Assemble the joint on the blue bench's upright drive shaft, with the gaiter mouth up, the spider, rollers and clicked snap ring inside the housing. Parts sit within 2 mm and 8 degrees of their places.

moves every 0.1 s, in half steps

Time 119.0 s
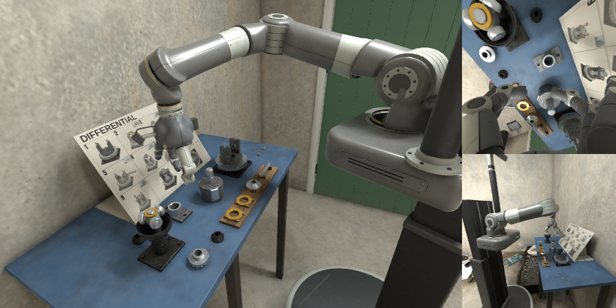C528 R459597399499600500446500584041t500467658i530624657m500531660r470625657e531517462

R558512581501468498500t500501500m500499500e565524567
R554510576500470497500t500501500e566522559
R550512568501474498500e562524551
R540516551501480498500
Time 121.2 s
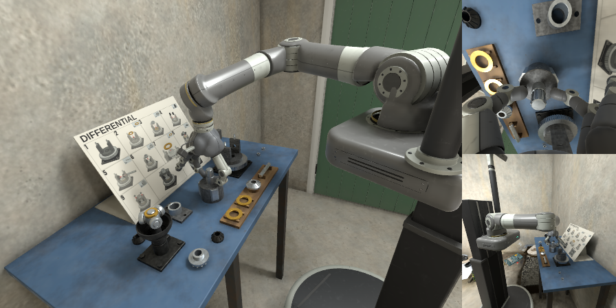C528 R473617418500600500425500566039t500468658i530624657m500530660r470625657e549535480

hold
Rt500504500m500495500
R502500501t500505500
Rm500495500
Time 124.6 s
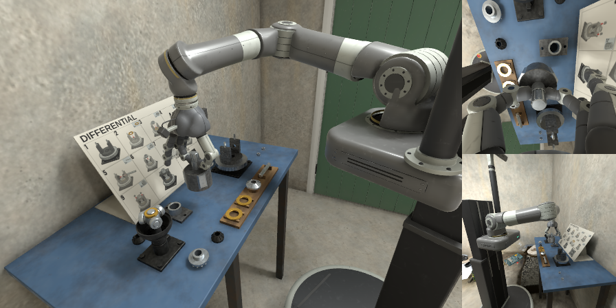C528 R465593404500600500420500560018t500477658i530595676m500519661r470595676e540522472

R462436426500492500500
R462438426500492500500
R460438425500492500500
R462442423499492502500e450476432
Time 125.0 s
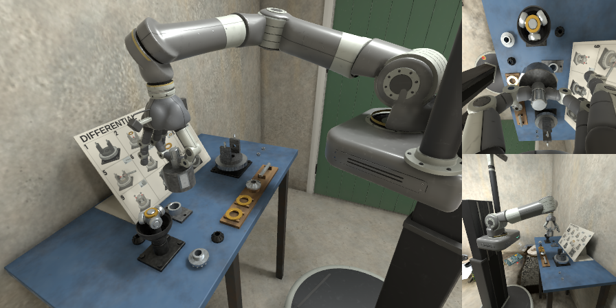C528 R456581387501600501417500555018t500477658i530595676m500519661r470595676e528513458

R461448420500492503500
R461456418499492502500
R465466418499492502500
R471484427500492500500e462508436
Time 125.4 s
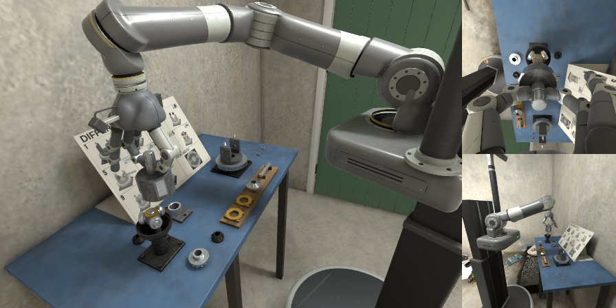C528 R447574369501600500413500550018t500477658i530595676m500519661r470595676e518509441

R480504446502494501500m500462469e469518451
R487520466500496503500e481520474
R496518485e491514491
R500506497e499508502
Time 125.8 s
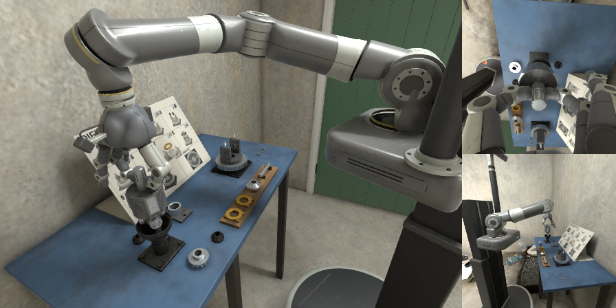C528 R445579362500600501412499547018t500477658i530595676m500519661r470595676e512514434

Re502498504
hold
hold
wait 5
R504490501
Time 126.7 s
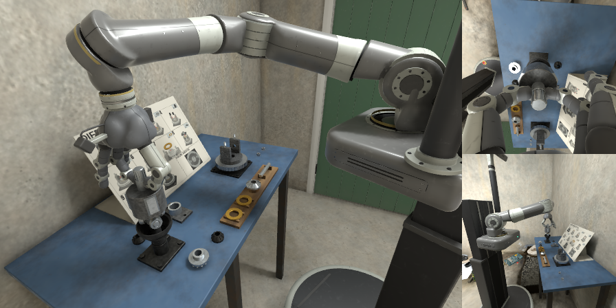C528 R444580362500600501412499547018t500477658i530595676m500519661r470595676e512514434

hold
hold
hold
R502498501502504501500
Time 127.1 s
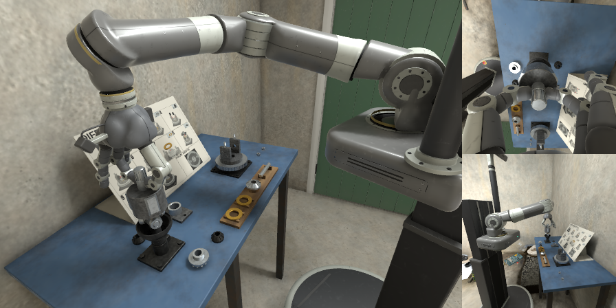C528 R445580362499600501412499548018t500477658i530595676m500519661r470595676e512514434

R503504500502508504500
R503508500
R503508500500504500500
R502510501
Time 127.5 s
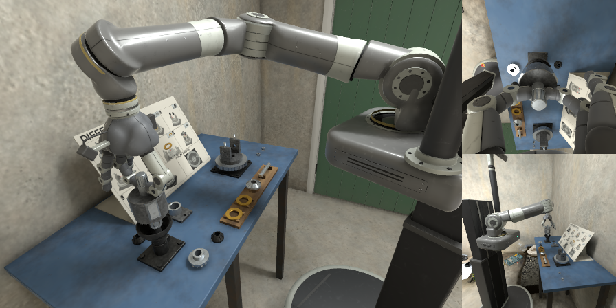C528 R445584362498600502414498551018t500477658i530595676m500519661r470595676e512515434

R503510500500502500500
R503512500
R502512501
R502516501
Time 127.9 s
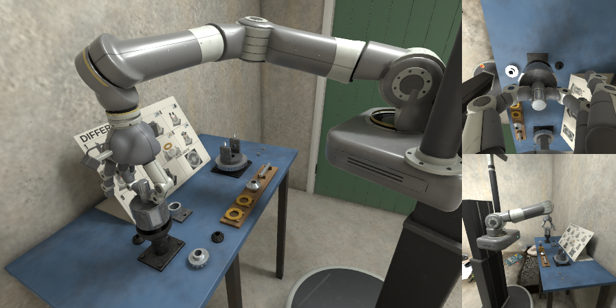C528 R445588362498600502415497552018t500477658i530595676m500519661r470595676e512517435

R503516500
R503512500
R503508500
hold
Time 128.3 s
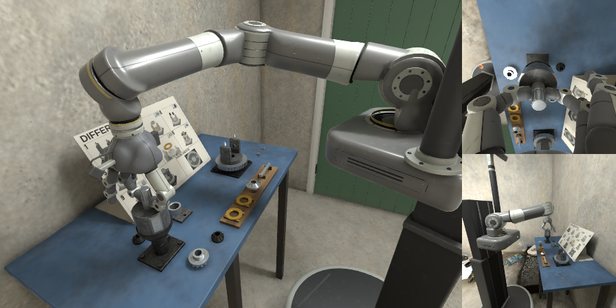C528 R445593362498600502415497552018t500477658i530595676m500519661r470595676e511520435

hold
R502494501
hold
R502502501500502500500t500518490m500469478
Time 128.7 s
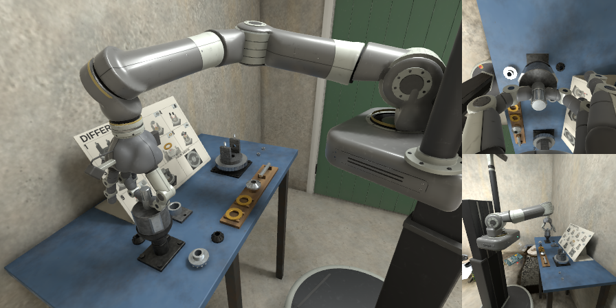C528 R445593362498600502415497552018t500477658i530595676m500519660r470595676e511520435

Rt500506497m500488494
Rt500499500m500500501
Rt500498500m500501500
Rt500497500m500502500
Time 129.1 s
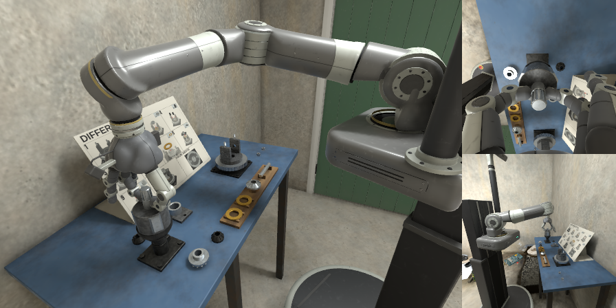C528 R445593362498600502415497553023t500475658i530595676m500521661r470595676e511520435

Rt500496500m500503500
Rt500488500i500515492m500513499r500514493
Rt500488500i500517491m500514499r500520489
Rt500493500i500517490m500509499r500522486
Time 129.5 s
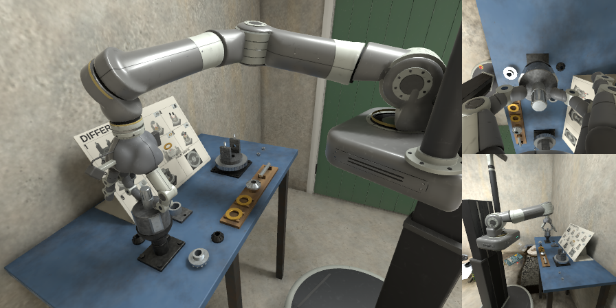C528 R445593362498600502415497553044t500465658i530608670m500532660r470610669e511520435

Rt500498500i500515489r500515489
Ri500513490m500499500r500511491
Ri500511492
Ri500506495r500504496
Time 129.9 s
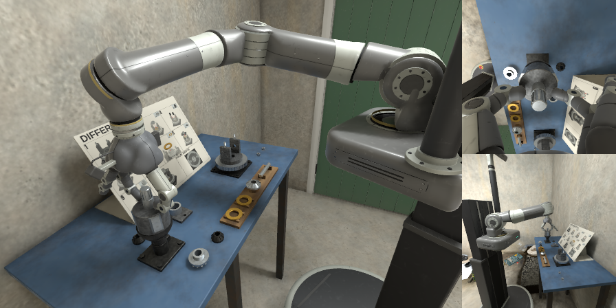C528 R445593362498600502415497553045t500465657i530624658m500533660r470623658e511520435

Rr500502498
Ri500501499
Ri500503497
Ri500504496r500501500
hold
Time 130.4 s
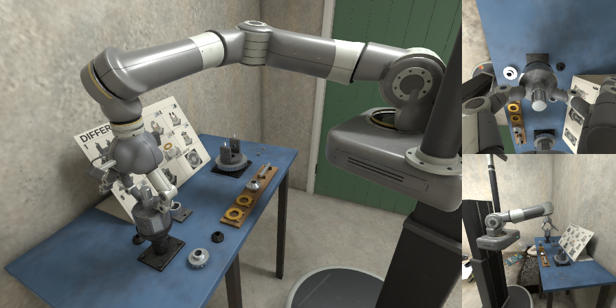C528 R445593362498600502415497553045t500465658i530622659m500533660r470625656e511520435

R500500500
Ri500503497
hold
Ri500503497
hold
R500486500
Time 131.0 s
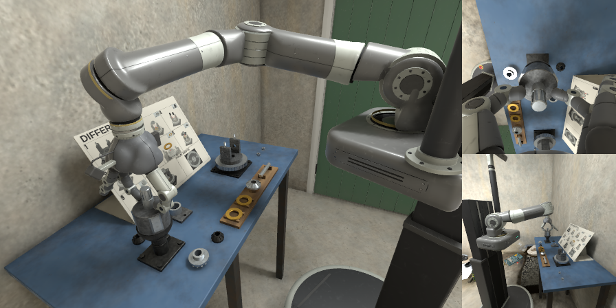C528 R445593362498600502415497553045t500465658i530621660m500533660r470625657e511520435

R500464500
R500446500t500496506i500503497m500510511e505472493
R500438500t500490515m500513516e508472496
R500434500t500490515m500511514
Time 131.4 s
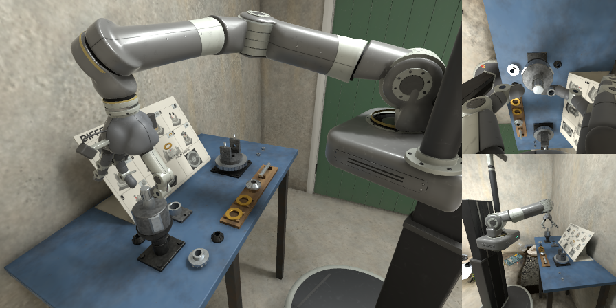C528 R445581362498600502415497553062t500459667i530620661m500544673r470625657e512514434

R500430500i500503497
R501434498
R500446500i500503497
R499466502i500503497
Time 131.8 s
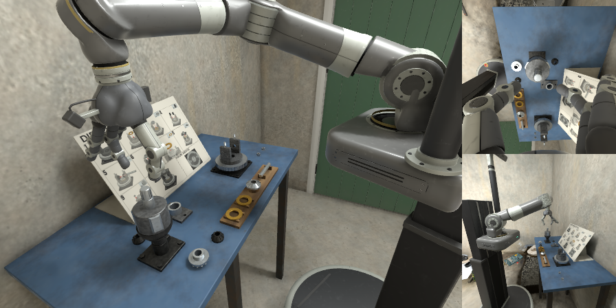C528 R445567362498600502415497553070t500453675i530618663m500546677r470625657e515505432

Rt500500499i500503497
R500498500i500503497
hold
R502500501i500505496
hold
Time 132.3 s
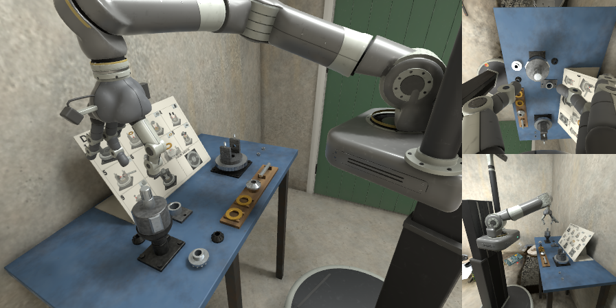C528 R445567362498600502415497553070t500453674i530616664m500546677r470625657e515504431

hold
Ri500505496
Ri500504496
hold
Ri500504496
Ri500503497
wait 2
Ri500503497
hold
Ri500503497
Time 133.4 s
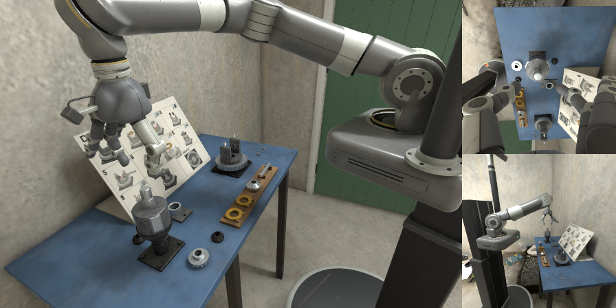C528 R445567362498600502415497553070t500453674i530618662m500546677r470625657e515504431

Ri500503497
Ri500503497
Ri500507494
hold
Ri500507494
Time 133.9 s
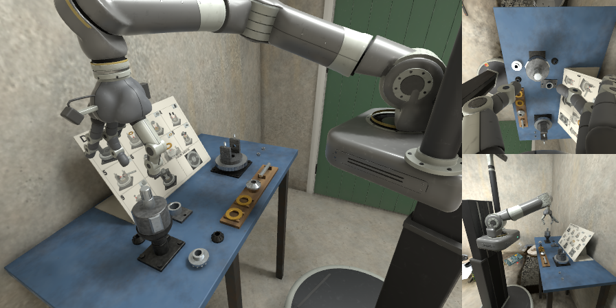C528 R445567362498600502415497553070t500453674i530622660m500546677r470625657e515504431

done
